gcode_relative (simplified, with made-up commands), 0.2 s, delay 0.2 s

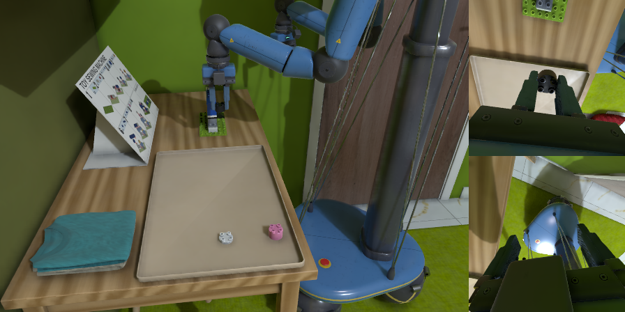R 326 -266 158, 0 0 -100, -63 -78 0, 94. L 467 173 152, 0 1 -100, -96 -29 0, 30. Base. Camera 194 1153 574, 20 -84 -51, -98 -22 -2

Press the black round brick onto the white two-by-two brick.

T2 G91 G1 X18.6 Y-41.1 Z2.6 A0.0 B-0.1 C0.3 S1.4
